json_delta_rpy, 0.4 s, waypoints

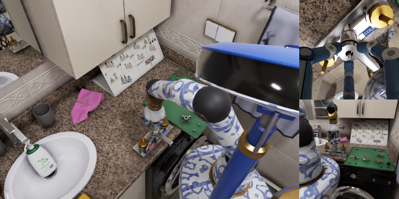R 353 232 103, 0 0 -100, -62 -79 0, 27, tips 0 -21 145, 19 12 145, -19 10 146. Base. Camera -261 428 1071, 61 -17 -77, -26 -97 1

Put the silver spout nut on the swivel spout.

{"arm": {"position": {"x": -0.1, "y": -0.9, "z": 1.8}, "rotation": {"roll": 0.0, "pitch": 0.0, "yaw": -15.5}, "grip": 0.20, "thumb": {"thumb_x": 0.0, "thumb_y": -1.1, "thumb_z": 0.0}, "index": {"index_x": 1.0, "index_y": 0.1, "index_z": 0.0}, "middle": {"middle_x": -1.6, "middle_y": 0.2, "middle_z": 0.4}}}
